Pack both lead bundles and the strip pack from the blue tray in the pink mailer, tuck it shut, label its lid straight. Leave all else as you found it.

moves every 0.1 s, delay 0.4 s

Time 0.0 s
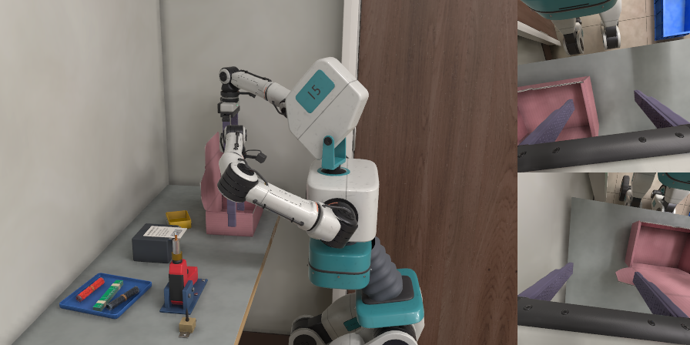C518 R473644763500600500485500401128e530595717 L482677670500600500485500401128e487622596

hold
R500499500 L500499500
R500495500e500495500 L500495500e500495500
R500490500e500490500 L500490500e500490500
R500486500e500485500 L500486500e500485500
R500482500e500482500 L500482500e500482500
R500478500e500480501 L500478500e500479500
R500474500e500479502 L500474500e501478501
R500475500e500479502 L500475500e501478501
R500479500e500480500 L500478500e500479500
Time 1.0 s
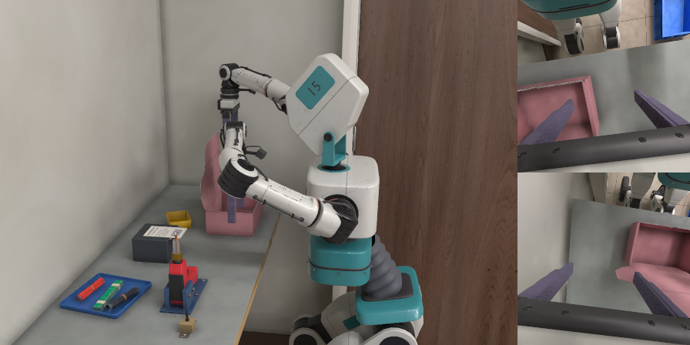C518 R473640763500600500485500401128e530592717 L482673670500600500485500401128e487619596

R500480500e500480500 L500480500e500480500
R500481500e500480499 L500482500e500481500
R500481500e500480500 L500481500e500480500
R500481500e500480500 L500481500e500480500
R500480500e500480500 L500479500e500480500
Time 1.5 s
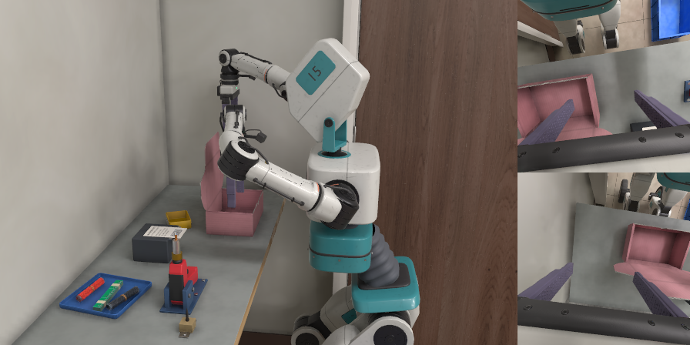C518 R473627763500600500485500401128e530580718 L482660670500600500485500401128e488607596

R500480500e500480500 L500480500e500480500
R500481500e500480500 L500481500e500480500
R500481500e500480499 L500482500e500481500
R500480500e500480500 L500480500e500480500
R500480500e500480500 L500480500e500480500
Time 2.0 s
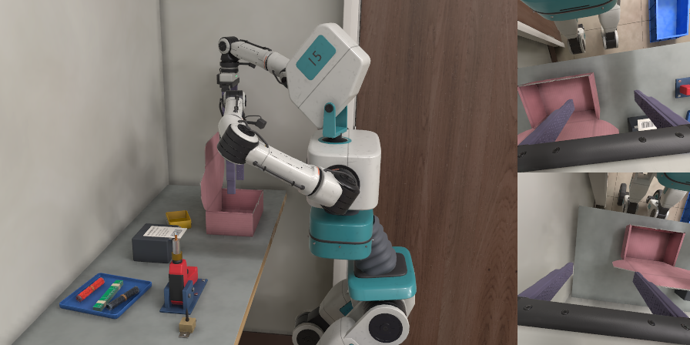C518 R473617763500600500485500401128e530569718 L482649670500600500485500401128e488596596

R500480500e500480500 L500479500e500480500
R500481500e500480499 L500481500e500481500
R500481500e500480500 L500481500e500480500
R500480500e500480500 L500481500e500480500
R500479500e500480500 L500479500e500480500
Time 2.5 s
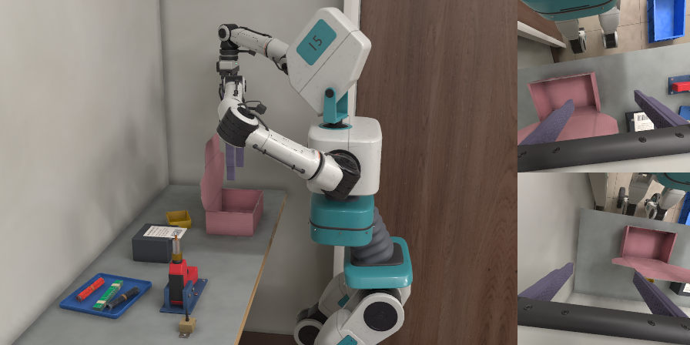C518 R473606763500600500485500401128e530559718 L482638670500600500485500401128e488585596

R500479500e500480500 L500479500e500480500
R500480500e500480500 L500480500e500480500
R500481500e500480500 L500481500e500480500
R500481500e500480500 L500480500e500480500
R500481500e500480499 L500482500e500481500
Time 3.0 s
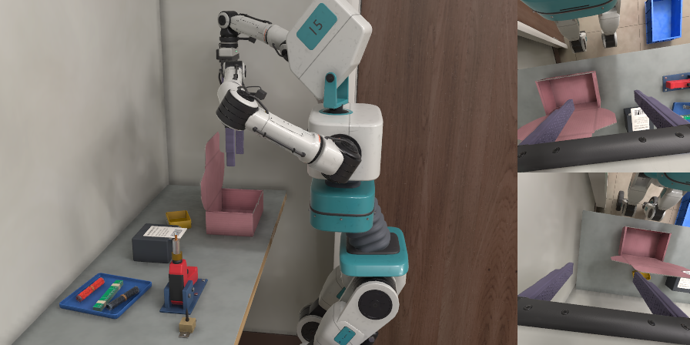C518 R473595763500600500485500401128e530548718 L482627670500600500485500401128e488574596

R500485500e500480498 L500485500e499482500
R500490500e500484498 L500490500e499486499
R500495500 L500495500
hold
hold
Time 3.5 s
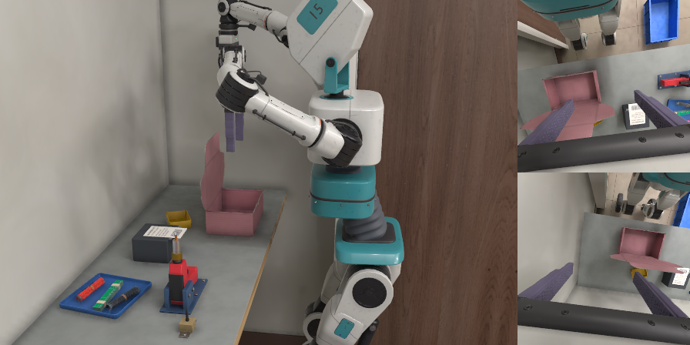C518 R473584763500600500485500401128e530537718 L482617670500600500485500401128e487563596

hold
hold
hold
hold
R498499501500501501500
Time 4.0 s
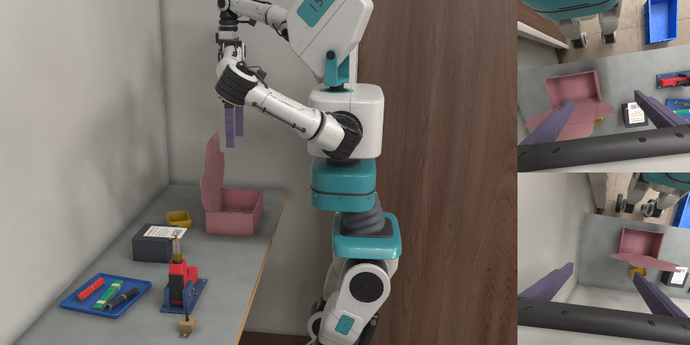C518 R473582763500600500485500401128e530533717 L482614670500600500485500401128e487560596

R496499503500502502500
R494498505499502503500e495503501
R492496507499503504500e492505501
R490495509499504506500e491505502
R487494511499505507500e491506503
R485492513500505508500e490507504
R483490514501505509500e489509503
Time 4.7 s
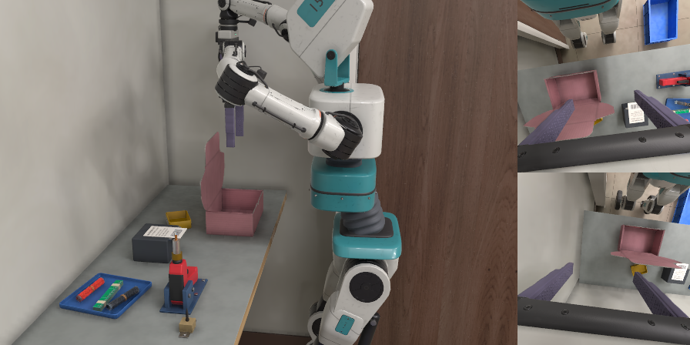C518 R471581764497600499483499401128e529533718 L482614670500600500485500401128e487560596

R481488515502504510500e487510503
R480486515503504510500e486511503
R478484515504503511500e486512503
R476482513505502511500e486514503
R475481511506501511500e485515503
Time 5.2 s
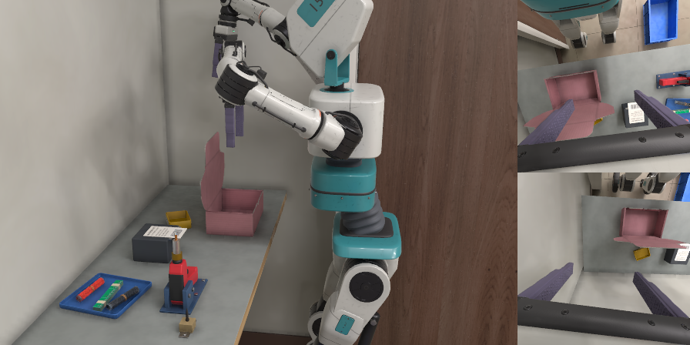C518 R464577770484599499475495403128e523537719 L482614670500600500485500401128e487560596

R474481508508499510500e485516503
R472481504509497509500e485517502
R471483499510495508500e485517502
R470486493510494507500e486518501
R469490488510492506500e486520500
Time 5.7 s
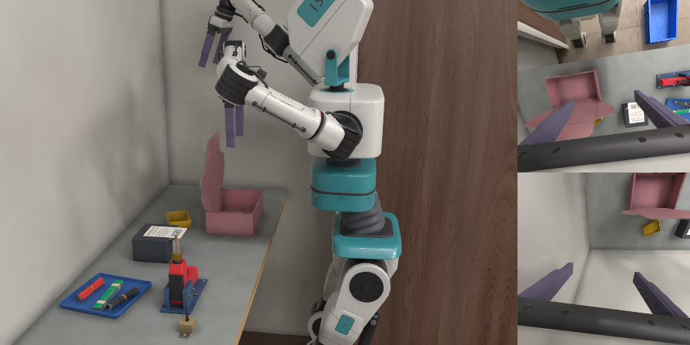C518 R452568777465593507471497404128e515544722 L482614670500600500485500401128e487560596

R469495483510490504500e487520500
R470500479510489502500e487520500
R470506475510489500500e487520500
R471511473509489498500e490520500
R474517471508488497500e490519500
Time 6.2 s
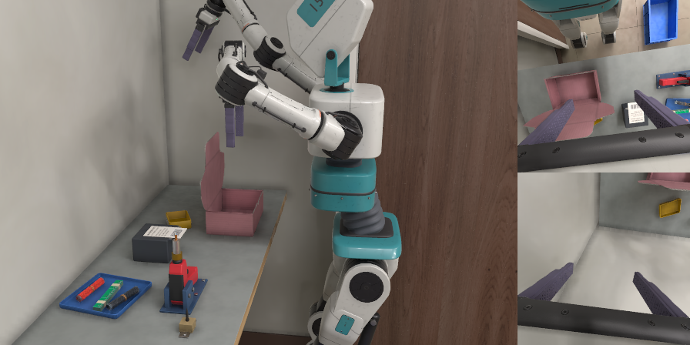C518 R436560775451585519480511403128e507554723 L482614670500600500485500401128e487560596

R477522471506488496500e492519499
R479525472505489495500e493518500
R483526474505490495500e493517499
R486528476504490495500e493516498
R489527478503491494500e496515500
